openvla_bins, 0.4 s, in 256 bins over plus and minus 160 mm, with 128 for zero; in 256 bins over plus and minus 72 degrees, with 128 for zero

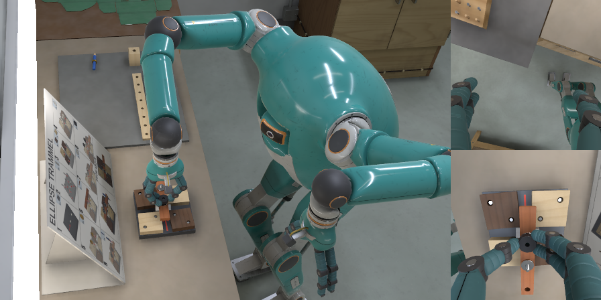R -155 120 1606, -9 68 73, -97 10 -21, 15, tips 0 -16 145, 12 15 147, -12 17 147. L 171 229 1318, -9 68 73, -46 -68 57, 126, tips 0 75 145, 12 -74 147, -12 -74 147. Base. Camera 1339, 9 -68 -73

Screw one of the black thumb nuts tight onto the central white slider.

128 129 127 121 185 189 2 128 128 128 128 128 128 128 128 128 128 128 128 128 128 128 255 128 128 128 128 128 128 128 128 128 128 128 128
